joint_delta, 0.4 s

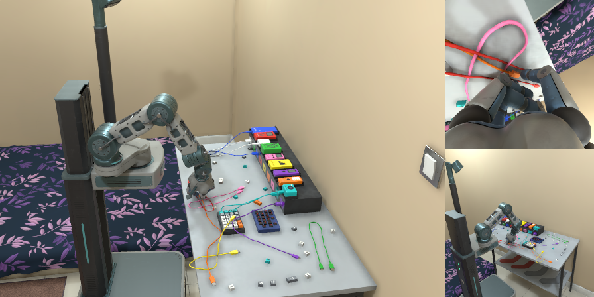R joints 119 -110 50 108 -35 26 -98, 335 -24 21, -3 53 -85, -21 83 52, 0, tips 0 21 128, 16 0 158, 0 -19 96, -16 0 157. Torso joints 587. Base. Camera 322 -1707 1115, 6 89 -46, 100 -6 2

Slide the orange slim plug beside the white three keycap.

R492526506486493525489500t500506493i500500500m500495502r500500500 B500500500
